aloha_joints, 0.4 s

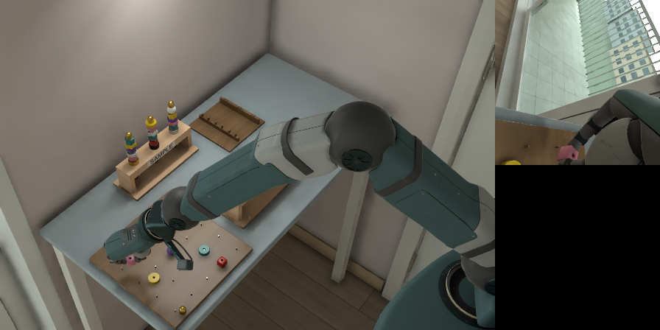R joints -38 43 94 2 -28, 572 402 52, 27 -15 -95, 49 87 0, 5, tips 16 33 124, 15 60 126, 7 44 68. Torso joints 581. Base. Camera -91 673 1090, 51 -44 -74, -64 -76 2
[-0.669, 0.745, 1.646, 0.043, -0.492, 0.05, 0.016, 0.033, 0.124, 0.015, 0.060, 0.126, 0.007, 0.044, 0.068, 0.581, 0.000, 0.000, 0.000]

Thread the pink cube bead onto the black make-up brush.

[-0.566, 0.549, 1.836, 0.046, -0.486, 0.00, 0.015, 0.037, 0.123, 0.016, 0.056, 0.125, 0.006, 0.044, 0.068, 0.581, 0.000, 0.000, 0.000]
